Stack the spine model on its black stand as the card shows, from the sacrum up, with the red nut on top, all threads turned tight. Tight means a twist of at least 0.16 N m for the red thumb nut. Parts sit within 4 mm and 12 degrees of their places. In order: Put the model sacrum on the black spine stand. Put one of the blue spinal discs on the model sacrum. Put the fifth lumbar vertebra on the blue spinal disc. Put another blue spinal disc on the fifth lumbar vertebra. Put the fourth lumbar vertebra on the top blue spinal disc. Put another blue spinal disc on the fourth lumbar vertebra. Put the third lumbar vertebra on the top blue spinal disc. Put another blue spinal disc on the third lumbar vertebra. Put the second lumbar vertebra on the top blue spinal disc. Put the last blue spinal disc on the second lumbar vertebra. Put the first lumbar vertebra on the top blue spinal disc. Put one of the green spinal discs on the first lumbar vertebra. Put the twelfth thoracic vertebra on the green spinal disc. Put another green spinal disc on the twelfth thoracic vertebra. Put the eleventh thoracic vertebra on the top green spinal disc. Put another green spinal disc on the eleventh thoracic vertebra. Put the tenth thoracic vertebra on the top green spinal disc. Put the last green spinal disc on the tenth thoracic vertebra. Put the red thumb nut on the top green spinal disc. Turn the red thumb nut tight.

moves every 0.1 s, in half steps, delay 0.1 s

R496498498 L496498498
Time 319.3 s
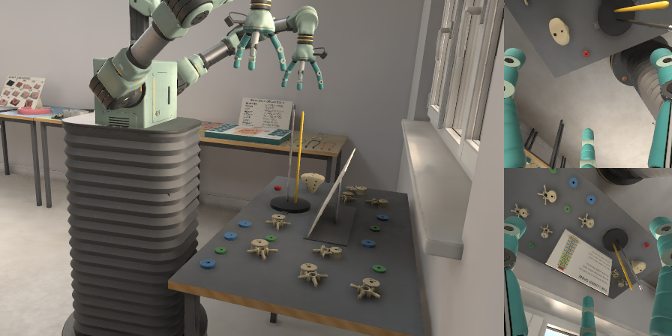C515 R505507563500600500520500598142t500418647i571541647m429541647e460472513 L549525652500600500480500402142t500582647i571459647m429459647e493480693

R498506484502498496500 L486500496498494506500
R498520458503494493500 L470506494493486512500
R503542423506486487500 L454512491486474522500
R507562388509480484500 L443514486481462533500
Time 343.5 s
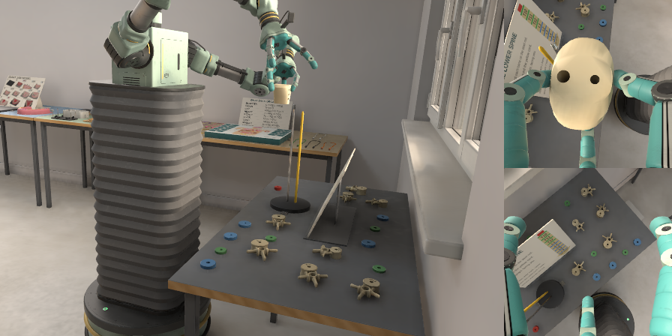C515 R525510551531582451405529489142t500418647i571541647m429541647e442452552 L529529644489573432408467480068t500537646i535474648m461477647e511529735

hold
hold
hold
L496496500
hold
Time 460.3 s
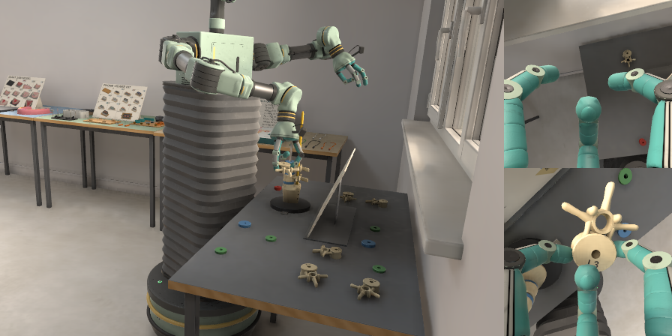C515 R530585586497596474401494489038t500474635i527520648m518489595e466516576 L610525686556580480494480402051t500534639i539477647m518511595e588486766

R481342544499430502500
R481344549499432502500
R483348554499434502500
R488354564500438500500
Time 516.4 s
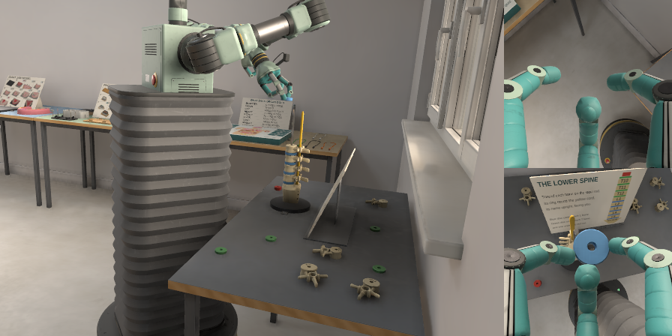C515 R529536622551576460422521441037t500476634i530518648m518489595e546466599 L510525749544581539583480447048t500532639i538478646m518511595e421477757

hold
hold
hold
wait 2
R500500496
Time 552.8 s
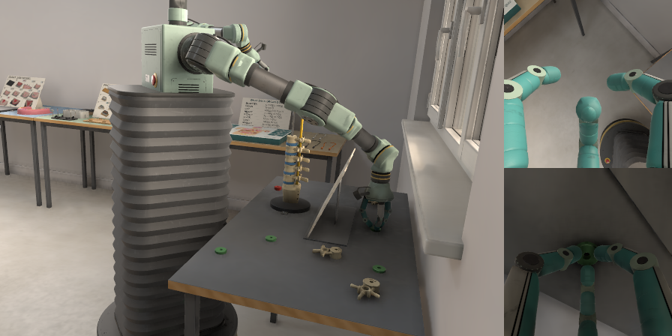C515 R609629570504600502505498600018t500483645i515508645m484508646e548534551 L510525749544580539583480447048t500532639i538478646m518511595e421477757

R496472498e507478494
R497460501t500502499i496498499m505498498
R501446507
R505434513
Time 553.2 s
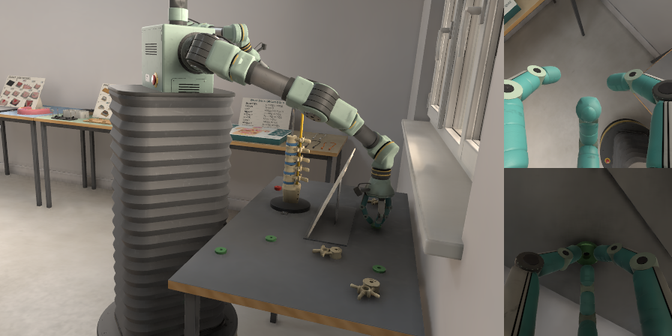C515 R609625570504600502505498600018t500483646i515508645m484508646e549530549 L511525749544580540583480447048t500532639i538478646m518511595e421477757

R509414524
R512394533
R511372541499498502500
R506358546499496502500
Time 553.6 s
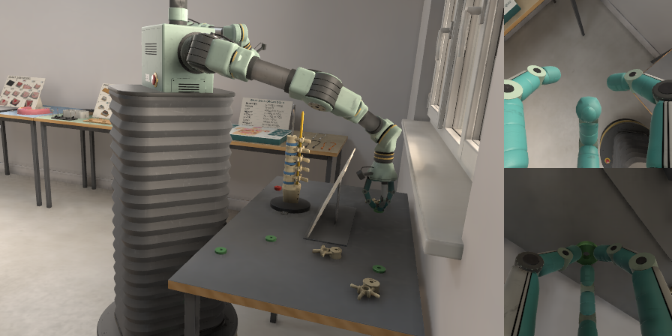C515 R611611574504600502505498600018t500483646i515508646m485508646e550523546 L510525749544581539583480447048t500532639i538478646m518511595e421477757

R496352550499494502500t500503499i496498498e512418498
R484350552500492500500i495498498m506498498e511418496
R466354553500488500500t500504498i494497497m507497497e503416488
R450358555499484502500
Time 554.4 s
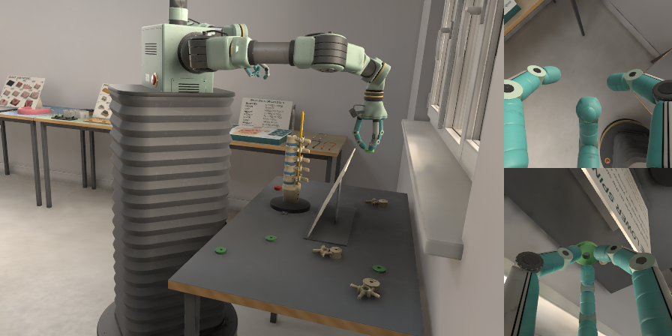C515 R600565593504600502491498600018t500483645i515508646m485508646e551496540 L510525749544580539583480447048t500532639i538478646m518511595e421477757

R414400589498470504500
R410402592498470504500
R400408586499472502500
R389416576499474502500e498434540
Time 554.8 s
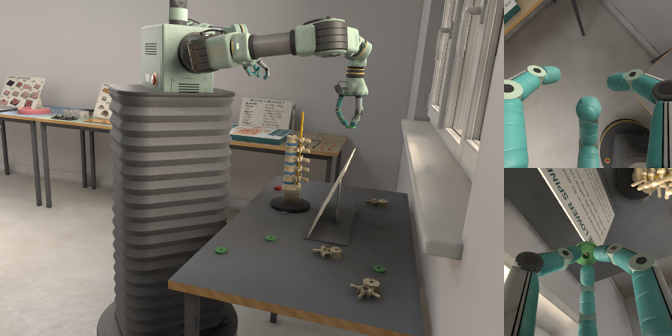C515 R586549608502600502474499597018t500483645i515508646m485508646e551487543 L510525749544581539583480447048t500532639i538478646m518511595e421477757

R375426564499478502500
R364438553501480503500
R360448542501484503500
R365458536501488503500
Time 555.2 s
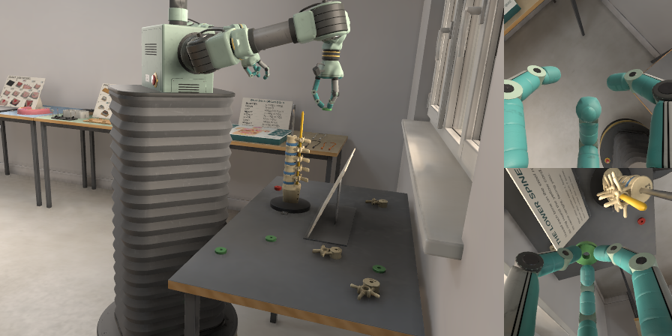C515 R565537619502600502462499592018t500483645i515508646m485508646e550476548 L510525749544581539583480447048t500532639i538478646m518511595e421477757

R387470526499492502500
R412478519499494502500
R439486511
R458490506t500503499i495497498m506498498
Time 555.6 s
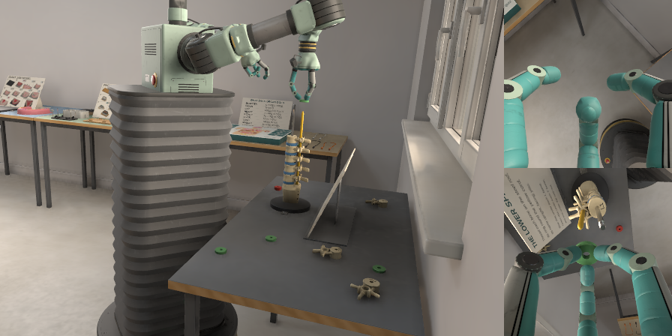C515 R547532623502600501457500590018t500483645i515508646m485508646e548468552 L510525750544581539583480447048t500532639i538478646m518511595e421477757

Rt500502499i496498498m504498498
hold
R496498498
hold
hold
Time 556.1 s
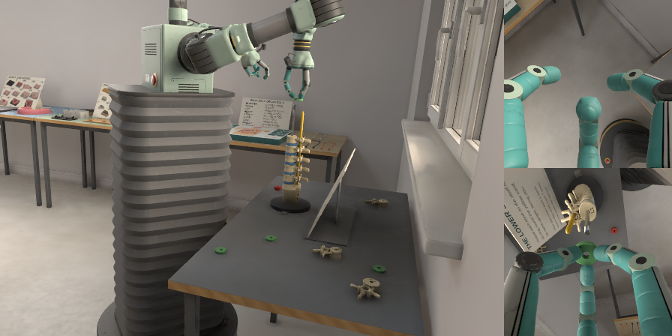C515 R543531624501600501457499590018t500482645i515508646m485508646e548466553 L510525749544581539583480447048t500532639i538478646m518511595e421477757

hold
R499498497
R500500496
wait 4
R487498484
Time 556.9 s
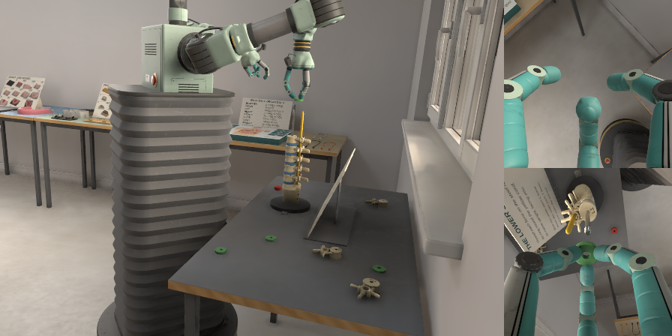C515 R543532624501600501457499590018t500482645i515508646m485508646e548466553 L510525749544581539583480447048t500532639i538478646m518511595e421477757

R479498473
R477502468501498498500
R482506475
R489510485
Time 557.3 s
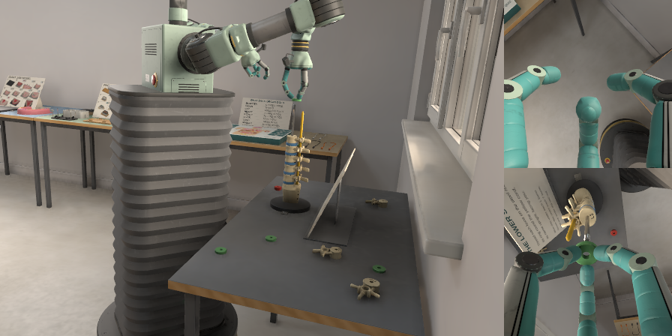C515 R541532621501600502457499590018t500482645i515508646m485508646e547466550 L510525750544581539583480447048t500532639i538478646m518511595e421477757

R494512493
R497512497
R498512499
R498512499
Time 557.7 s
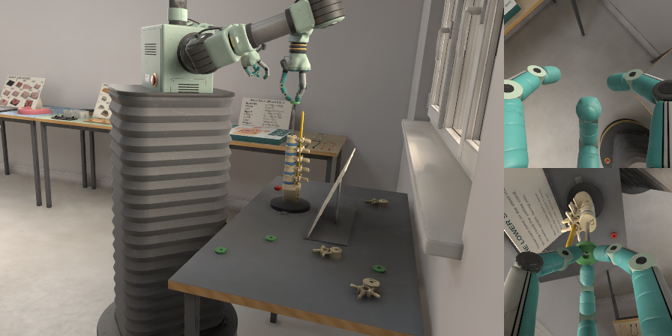C515 R540534619502600502456499590018t500482645i515508646m485508646e547468549 L510525749544580539583480447048t500532639i538478646m518511595e421477757

R498516499
R499524497
R499536497
R497560497
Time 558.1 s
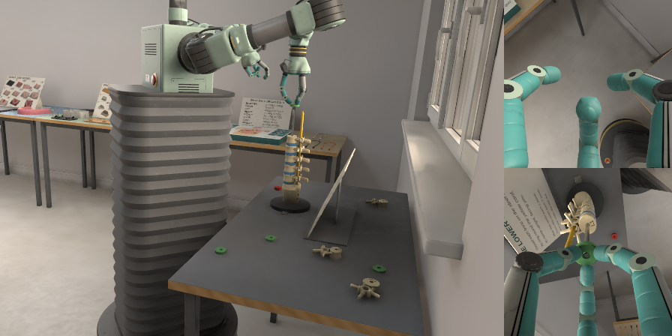C515 R540537620502600502456499590018t500482645i515508646m485508646e548469549 L510525749544581539583480447048t500532639i538478646m518511595e421477757

R497582497
R497596497
R499596497t500503499m505498498
R499578497i495497498m506498498
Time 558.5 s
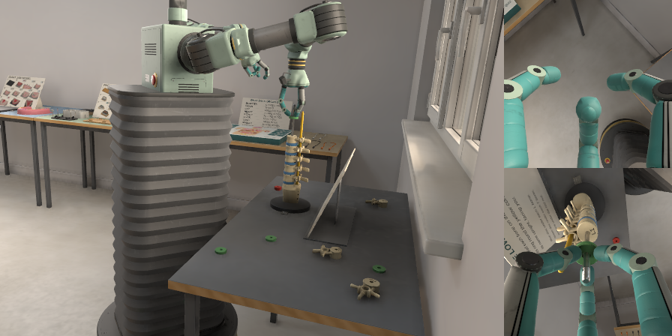C515 R540549620502600501456499590018t500483645i514508646m484508646e551477550 L510525750544581539583480447048t500532639i538478646m518511595e421477757

R497558497502500501500t500504499i494497497m507497497
R497536497
R497522497t500502499i497498498m504498498
hold
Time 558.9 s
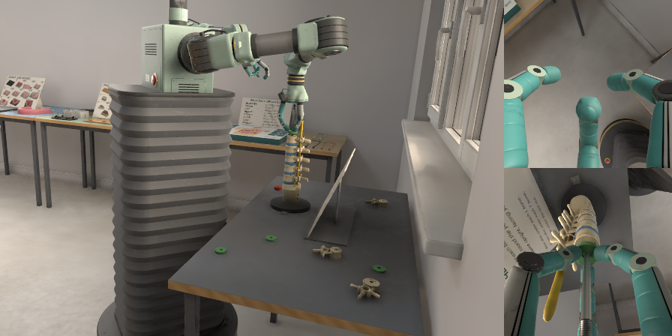C515 R540561620501600502456499590018t500483646i514508646m485508646e553485551 L510525750544581539583480447048t500532639i538478646m518511595e421477757

R499504497
hold
hold
Rt500501500i498499499m503499499
Rt500495501i503502500m498502500
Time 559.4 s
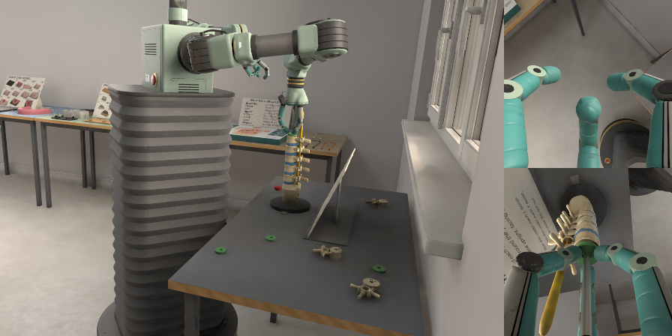C515 R540562620501600502456499590018t500483645i515508646m485508646e553487551 L510525750544580539583480447048t500532639i538478646m518511595e421477757

Rt500489501i509505501m492505501
Rt500488501i511506501m489507501
Ri509505501
R498498499t500496500m495503500
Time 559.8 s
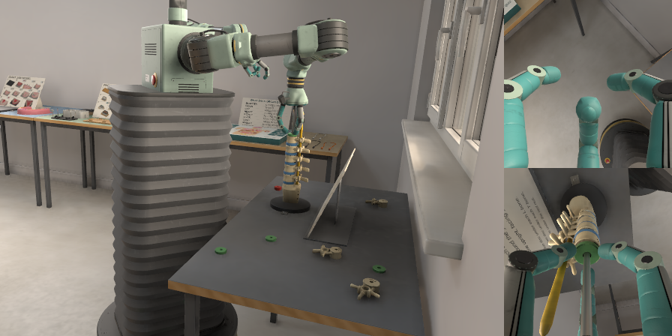C515 R540562619501600502456499590034t500474647i521512646m479512647e553487551 L510525749544580539583480447048t500532639i538478646m518511595e421477757

hold
hold
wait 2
R499478497
R499454497
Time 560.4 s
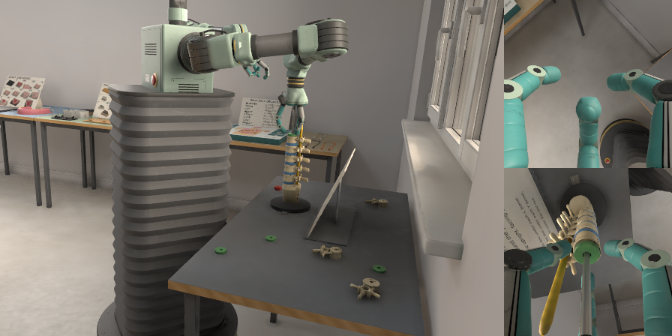C515 R540562620501600502456499590044t500470647i526515647m474515647e553487551 L510525749544581539583480447048t500532639i538478646m518511595e421477757

R498422499
R496400498
R496374498
R500360496498498499500
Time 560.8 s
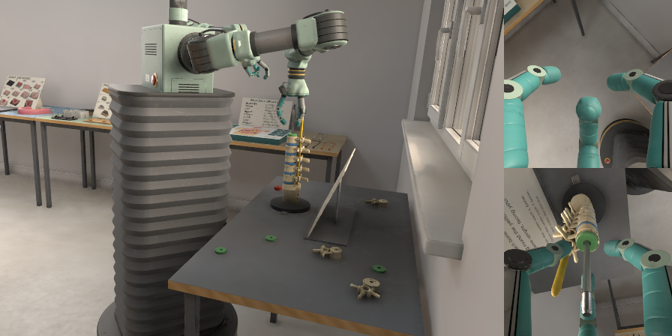C515 R540552620501600502456498590044t500470647i526515647m474515647e552480550 L510525749544581539583480447048t500532639i538478646m518511595e421477757

R518382479497482501500
R539424460494464504500
R560476441492444508500
R571512430488434508500
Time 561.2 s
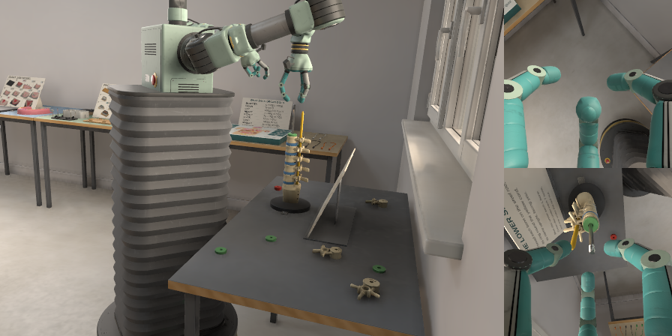C515 R542533617501600501449499586044t500470647i526515647m474515647e547468546 L510525750544580539583480447048t500532639i538478646m518511595e421477757

R574532429486428507500
R572538433485426504500
R566536441483426504500
R562534446482426501500
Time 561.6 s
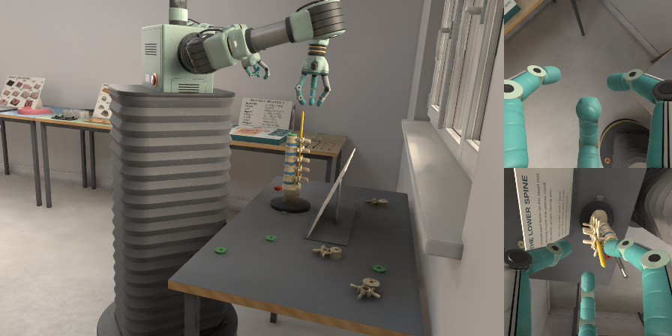C515 R554536606497600494420501559044t500470647i526515647m474515647e547476540 L511525749544581539583480447048t500532639i538478646m518511595e421477757

R557530453481426498500
R556528456482426497500
R551524461480426496500
R549520467479428493500
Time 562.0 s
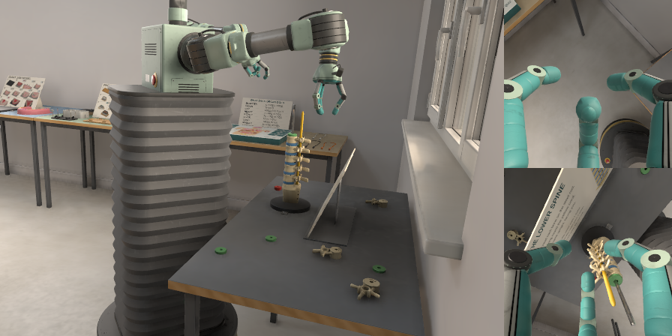C515 R565542597502599483402505520044t500470647i526515647m474515647e549483538 L510525749544580539583480447048t500532639i538478646m518511595e421477757

R543514475480428491500
R538508482481428488500
R533500488482426486500
R529494493483428484500
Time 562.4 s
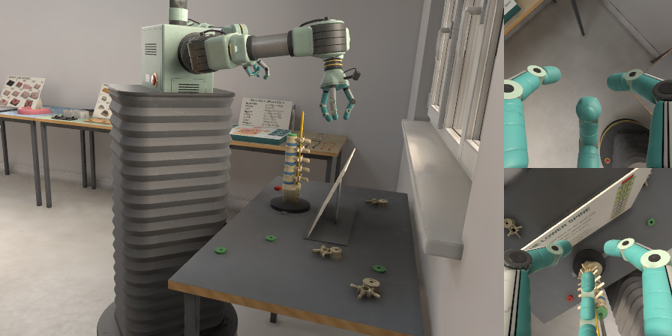C515 R573545592514596475403509478044t500470647i526515647m474515647e549488538 L510525749544581539583480447048t500532639i538478646m518511595e421477757

R526488500486428483500
R523482508486428481500
R520474515489428480500
R516466520492428479500
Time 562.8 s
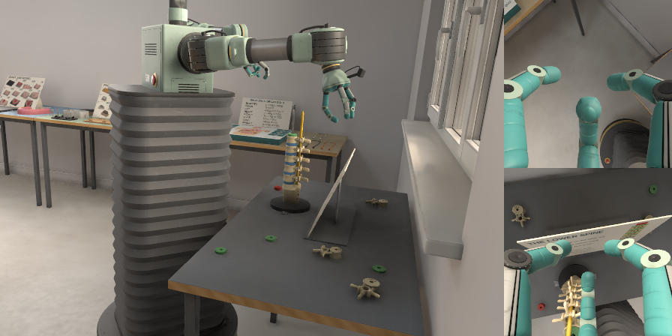C515 R579544592534591477422513439044t500470647i526515647m474515647e549493536 L510525749544580539583480447048t500532639i538478646m518511595e421477757

R515458526495428481500
R513450530497426481500
R514442534499428482500
R515436537499430482500e494528484
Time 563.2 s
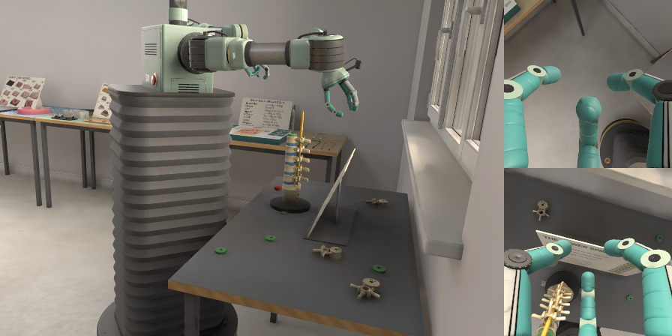C515 R583538597551586491455517412044t500470647i526515647m474515647e548497532 L510525749544581539583480447048t500532639i538478646m518511595e421477757

R516436535502442486500e499522493
R513444532502454490500
R508460521501472494500
R502478512
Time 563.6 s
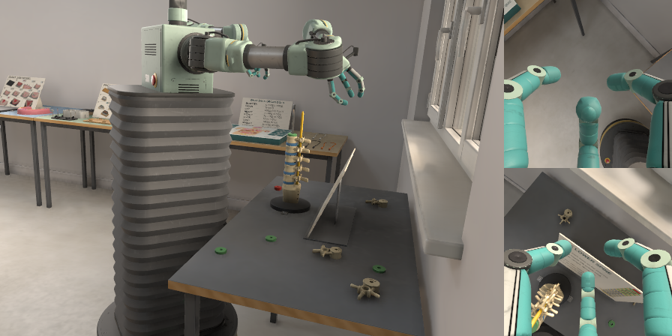C515 R586527603558581511490520402044t500470647i526515647m474515647e547501530 L510525749544581539583480447048t500532639i538478646m518511595e421477757

hold
hold
hold
hold
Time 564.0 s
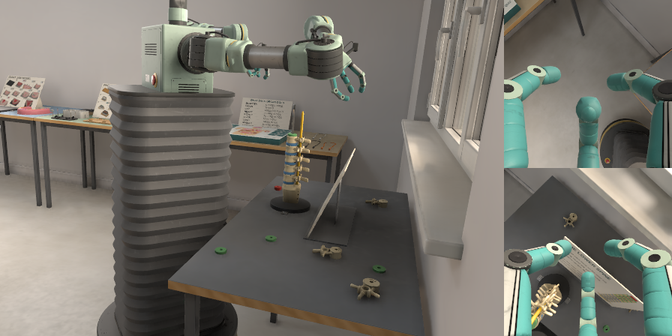C515 R586525605558580514497519402044t500470647i526515647m474515647e547501530 L510525749544581539583480447048t500532639i538478646m518511595e421477757

B499499497
B498497487
B496493472
B493489456
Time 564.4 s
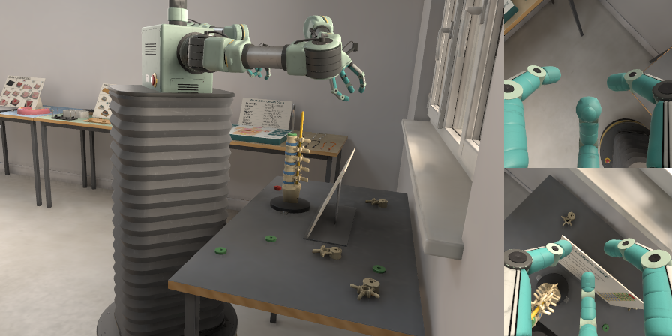C515 R586525601558580512494519402044t500470647i526515647m474515647e546501528 L513525747545581538581480446048t500532639i538478646m518511595e422477756

B490485443
B488483433
B487481426
B487481422
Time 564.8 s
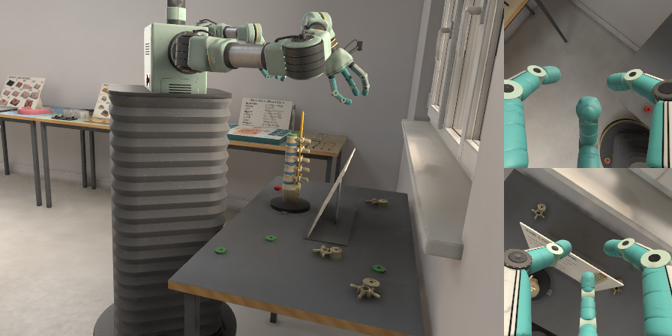C515 R580525569560580503479519404044t500470647i526515647m474515647e531501506 L532525725551581531572480433048t500532639i538478646m518511595e442477750

B487481421
B487482424
B488483430
B489485439
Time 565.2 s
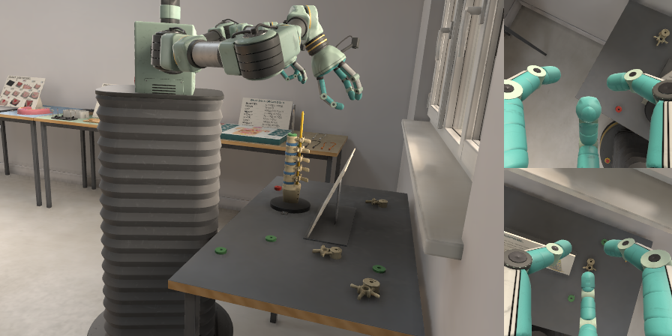C515 R565525529559580490459520411044t500470647i526515647m474515647e503500478 L552525691556581519556480419048t500532639i538478646m518511595e469477735

B492487451
R498496504500500500500 B494491466
B497495481
L501500507498500499500 B499497490
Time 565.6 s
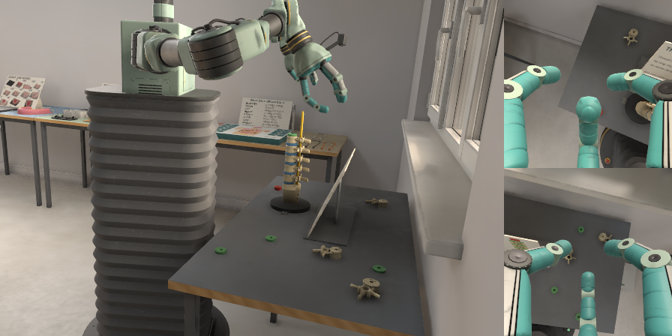C515 R552525507557580483448520417044t500470647i526515647m474515647e482501463 L559524670558580512545481413048t500532639i538478646m518511595e485477722

R499496508 L499500508 B500496485
B500492471
B499487455
B499482443
